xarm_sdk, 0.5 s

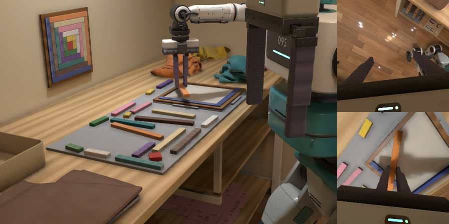R 293 -526 71, 0 1 -100, -100 3 0, 20. L 369 450 301, 0 0 -100, 0 -100 0, 128. Base. Camera 620 998 507, -17 -93 -33, -98 19 -2
right.set_servo_cartesian([292.8, -525.9, 70.7, 179.8, 0.4, -91.6])
right.set_gripper_position(131)
left.set_servo_cartesian([369.4, 449.7, 300.9, 180.0, 0.0, 0.0])
left.set_gripper_position(850)
base.move(0.0, 0.0, 0.0)

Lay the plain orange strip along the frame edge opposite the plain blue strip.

right.set_servo_cartesian([284.7, -573.4, 67.0, 180.0, 0.2, -112.7])
right.set_gripper_position(72)
left.set_servo_cartesian([369.2, 449.9, 301.1, 180.0, 0.0, 0.0])
